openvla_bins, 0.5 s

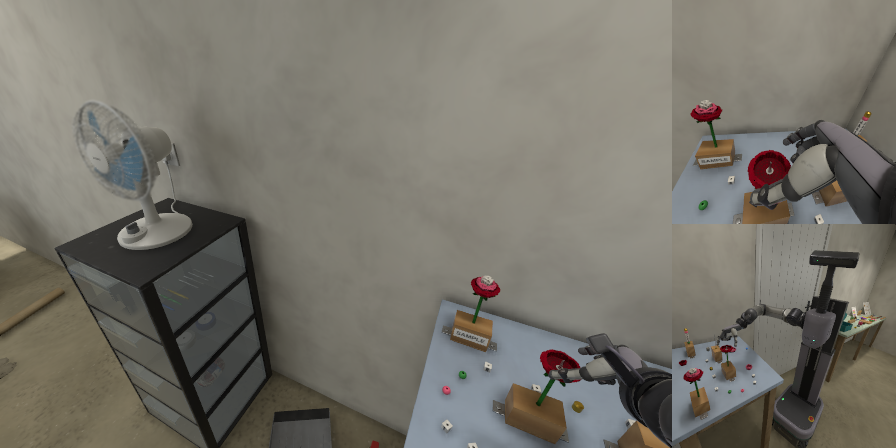R 368 216 470, -30 37 88, 87 -27 41, 47, tips 13 -2 105, 12 80 106, 5 37 62, -8 34 55. Base. Camera 1387, 0 -87 -50

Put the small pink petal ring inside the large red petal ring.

113 182 94 136 78 111 115 128 133 128 128 122 128 128 128 128 128 128 128 128 128 128
